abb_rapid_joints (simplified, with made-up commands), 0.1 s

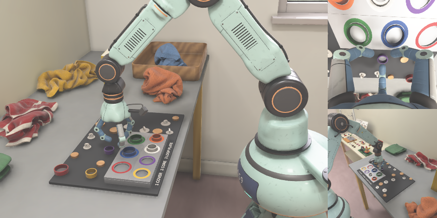R joints 16 25 105 3 43 -58, 449 -135 53, 0 0 -100, 78 63 0, 41, tips 0 -29 133, 25 14 133, -24 14 133. Torso joints 279. Base. Camera 484 840 633, -17 -88 -44, -98 20 -3
MoveAbsJ [16.4,24.6,105.0,3.2,43.3,-57.8], v10, fine, tool0;
g_MoveTo 40.6;
Set_thumb [0.0,-28.5,132.9];
Set_index [24.6,13.8,132.8];
Set_middle [-24.5,14.1,132.7];
Set_torso [278.5];
Set_base [0.0,0.0,0.0];

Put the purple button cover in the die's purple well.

MoveAbsJ [16.5,28.5,99.9,3.2,44.1,-57.8], v300, fine, tool0;
g_MoveTo 40.4;
Set_thumb [0.0,-28.5,133.0];
Set_index [24.4,13.8,132.9];
Set_middle [-24.3,14.1,132.8];
Set_base [-0.1,0.1,0.0];
